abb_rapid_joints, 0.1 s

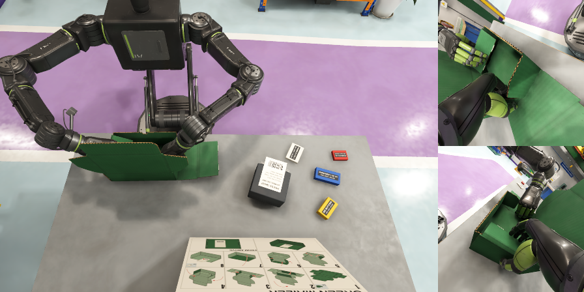R joints 99 37 -100 78 136 -60 -60, 529 -97 855, 0 13 -99, 3 99 13, 59, tips 16 13 124, 21 87 126, 4 87 125, -12 83 122, -27 85 109. L joints 86 37 -81 84 101 -66 -63, 557 115 819, 34 8 -94, 15 98 14, 0, tips 15 -37 125, 20 -49 125, 4 -49 124, -13 -48 121, -27 -48 108. Torso joints 250. Base. Camera 922 244 1657, -46 3 -89, 5 100 2
T_ROB_R: MoveAbsJ [99.3,37.4,-100.5,77.5,135.9,-60.1,-60.3], vmax, fine, tool0;
T_ROB_R: g_MoveTo 59.5;
T_ROB_R: Set_thumb [16.1,12.6,124.2];
T_ROB_R: Set_index [20.7,86.8,125.7];
T_ROB_R: Set_middle [4.4,87.4,125.1];
T_ROB_R: Set_ring [-12.3,83.3,121.6];
T_ROB_R: Set_little [-27.0,84.9,109.4];
T_ROB_L: MoveAbsJ [85.9,37.0,-81.1,83.6,101.0,-65.8,-62.8], vmax, fine, tool0;
T_ROB_L: g_MoveTo 0.0;
T_ROB_L: Set_thumb [15.2,-36.7,124.6];
T_ROB_L: Set_index [19.6,-49.0,124.9];
T_ROB_L: Set_middle [4.2,-49.3,123.7];
T_ROB_L: Set_ring [-13.0,-48.3,121.2];
T_ROB_L: Set_little [-27.5,-48.5,108.4];
Set_torso [250.2];
Set_base [0.0,0.0,0.0];

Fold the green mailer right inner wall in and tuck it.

T_ROB_R: MoveAbsJ [98.8,36.9,-101.0,77.4,134.7,-59.5,-59.9], vmax, fine, tool0;
T_ROB_R: g_MoveTo 41.9;
T_ROB_R: Set_thumb [14.1,19.6,124.2];
T_ROB_R: Set_index [20.7,82.8,125.7];
T_ROB_R: Set_middle [4.4,84.4,125.1];
T_ROB_R: Set_ring [-12.3,81.3,121.6];
T_ROB_R: Set_little [-28.0,82.9,109.4];
T_ROB_L: MoveAbsJ [85.2,36.7,-81.5,83.1,100.8,-65.6,-63.3], vmax, fine, tool0;
T_ROB_L: Set_thumb [21.7,-65.7,112.1];
T_ROB_L: Set_index [19.0,-35.8,118.9];
T_ROB_L: Set_middle [4.6,-47.2,122.2];
T_ROB_L: Set_ring [-12.0,-45.3,120.2];
Set_base [-0.1,0.1,0.0];
